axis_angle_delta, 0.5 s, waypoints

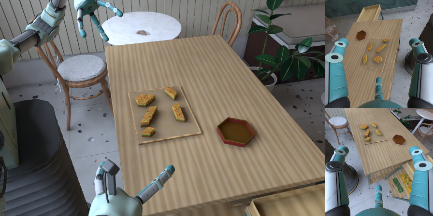R 351 -394 250, 55 66 -51, 61 -74 -30, 142, tips 0 -82 147, 71 41 147, -71 41 147. L 456 210 325, 24 -78 -58, -92 -38 12, 142, tips 0 82 147, 71 -41 147, -71 -41 147. Base. Camera 272 -696 738, 31 68 -66, 91 -42 0

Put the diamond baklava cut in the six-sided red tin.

right position: -0.1 0.1 0.1
left position: -0.1 0.2 0.0
base: 0.2 -0.7 2.1
